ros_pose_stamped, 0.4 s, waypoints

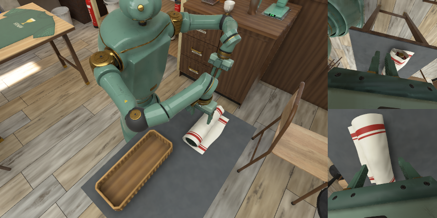R 527 -64 905, 6 1 -100, -100 -1 -6, 78. L 451 166 941, 0 -34 -94, 100 1 0, 15. Base. Camera 711 -543 1605, -40 46 -80, 76 65 -1
right_pose: {position: {x: 0.5269, y: -0.0643, z: 0.9048}, orientation: {x: -0.711, y: 0.703, z: -0.020, w: 0.026}}
right_gripper: {position: 0.0783}
left_pose: {position: {x: 0.4505, y: 0.1659, z: 0.9409}, orientation: {x: 0.694, y: 0.700, z: -0.121, w: 0.120}}
left_gripper: {position: 0.0146}
base: {forward: 0.0000, left: 0.0000, turn_left: 0.000}

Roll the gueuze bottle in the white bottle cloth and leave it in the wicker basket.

right_pose: {position: {x: 0.4641, y: -0.0665, z: 0.9031}, orientation: {x: -0.708, y: 0.699, z: -0.069, w: 0.074}}
right_gripper: {position: 0.0845}
left_pose: {position: {x: 0.4504, y: 0.1657, z: 0.9410}, orientation: {x: 0.694, y: 0.700, z: -0.121, w: 0.120}}
base: {forward: 0.0002, left: -0.0002, turn_left: 0.000}
